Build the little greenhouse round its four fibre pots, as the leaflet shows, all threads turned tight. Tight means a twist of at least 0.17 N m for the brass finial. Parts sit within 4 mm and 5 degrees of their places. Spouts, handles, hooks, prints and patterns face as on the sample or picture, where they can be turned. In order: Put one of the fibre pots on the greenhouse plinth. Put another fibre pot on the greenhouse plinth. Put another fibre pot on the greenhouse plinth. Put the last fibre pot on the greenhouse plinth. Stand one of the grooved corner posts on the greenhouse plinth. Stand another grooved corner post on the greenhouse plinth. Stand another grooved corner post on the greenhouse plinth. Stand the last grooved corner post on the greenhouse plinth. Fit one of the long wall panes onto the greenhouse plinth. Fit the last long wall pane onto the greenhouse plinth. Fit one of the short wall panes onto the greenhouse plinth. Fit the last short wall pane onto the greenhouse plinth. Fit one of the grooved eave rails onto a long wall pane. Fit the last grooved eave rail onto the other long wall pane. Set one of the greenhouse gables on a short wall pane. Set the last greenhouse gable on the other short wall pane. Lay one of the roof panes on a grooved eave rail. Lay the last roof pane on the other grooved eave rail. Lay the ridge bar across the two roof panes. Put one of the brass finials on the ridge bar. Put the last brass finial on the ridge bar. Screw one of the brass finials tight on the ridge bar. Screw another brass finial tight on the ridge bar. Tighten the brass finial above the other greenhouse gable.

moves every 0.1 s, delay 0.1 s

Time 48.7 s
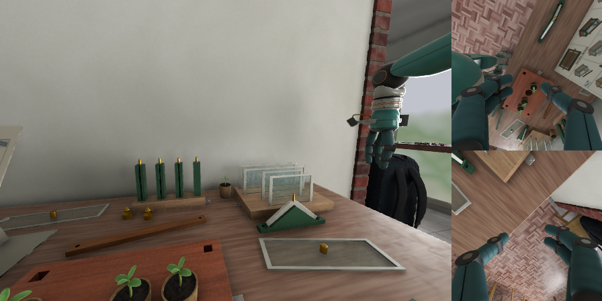C508 R613523361500600498550501586058t500462646i512537647m488537646e615453287 L421482251500600500440500580045t500532646i512469647m488469647e378440192 E478508

R510499506
hold
R500500500500500500500
hold
hold
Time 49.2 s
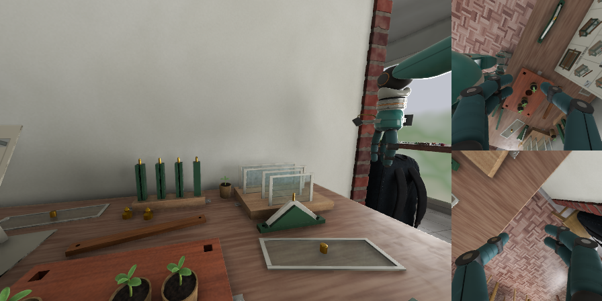C508 R619523364500600499553501585058t500462646i512537647m488537646e612455290 L421482251500600500440500580045t500532646i512469647m488469647e378440192 E478508

B500500501
B500503507
B500508520
B500514535
B499519547
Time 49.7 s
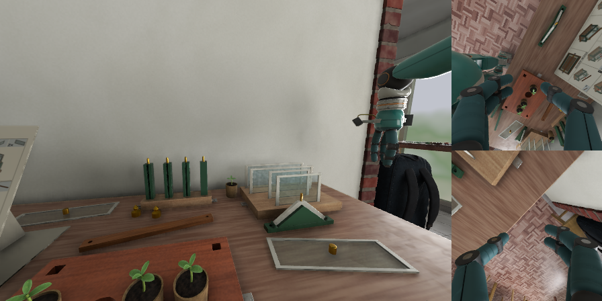C508 R619523364500600499553501585058t500462646i512537647m488537646e614455289 L421481251500600500440500580045t500532646i512469647m488469647e378440194 E478508

B499523557
B499526566
B498528571
B498528572
B498527570
